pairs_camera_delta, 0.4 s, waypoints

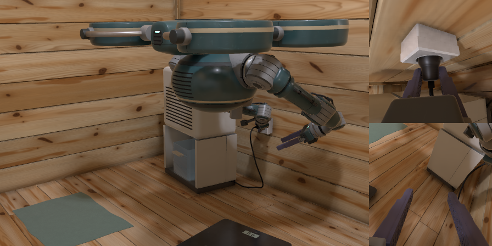R 385 81 1636, -71 39 59, 44 -41 80, 56. L 343 17 1924, 8 26 96, 37 89 -27, 26. Camera 782, -1 -97 -24

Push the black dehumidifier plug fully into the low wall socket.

R: position x=-4 y=+3 z=-3 rotation rx=-0.5 ry=+0.0 rz=+0.3 | L: position x=+10 y=-2 z=+8 rotation rx=+0.2 ry=+0.0 rz=-0.1 grip=-26
